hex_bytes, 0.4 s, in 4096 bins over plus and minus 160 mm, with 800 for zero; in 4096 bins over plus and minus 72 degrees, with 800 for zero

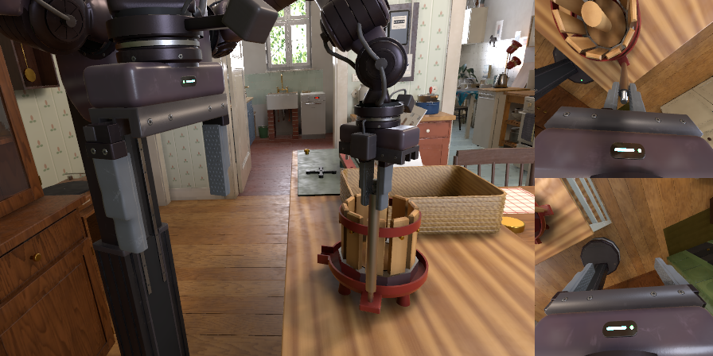R -83 111 275, 0 100 0, -42 0 -91, 110. L 161 209 496, 0 100 0, 62 0 -78, 17. Base. Camera 447, -2 31 95, 100 6 0

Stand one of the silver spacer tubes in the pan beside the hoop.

7F98007FE8008008000008077F6938800800800FEE800800800
